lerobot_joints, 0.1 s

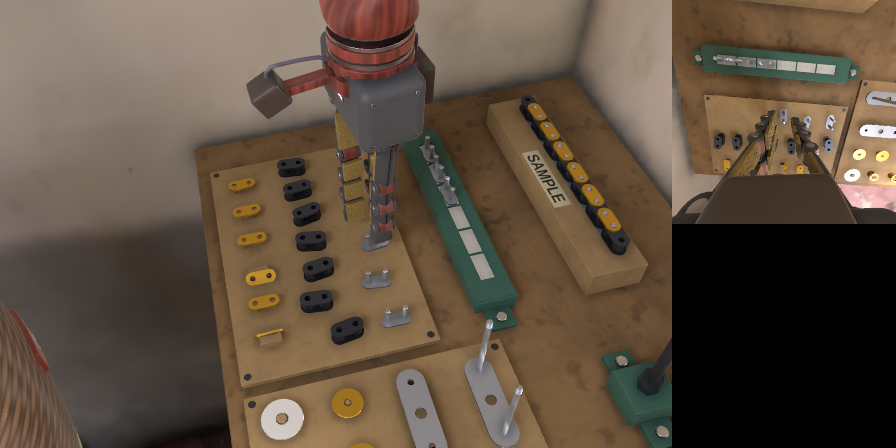R joints 12 23 34 102 1 20 6, 510 -96 816, 0 0 -100, -31 -95 0, 23. Torso joints 246. Base. Camera 249 -407 1281, 37 53 -76, 78 -62 -6
{"j1.pos": 11.5, "j2.pos": 23.5, "j3.pos": 33.7, "j4.pos": 102.1, "j5.pos": 0.9, "j6.pos": 20.4, "j7.pos": 5.9, "grip.pos": 17, "t1.pos": 245.5, "forward.pos": 0.0, "left.pos": 0.0, "turn_left.pos": 0.0}

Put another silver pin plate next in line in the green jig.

{"j1.pos": 11.4, "j2.pos": 24.0, "j3.pos": 34.0, "j4.pos": 101.8, "j5.pos": 0.6, "j6.pos": 19.6, "j7.pos": 6.5, "grip.pos": 17, "t1.pos": 245.5, "forward.pos": 0.0, "left.pos": 0.0, "turn_left.pos": 0.0}
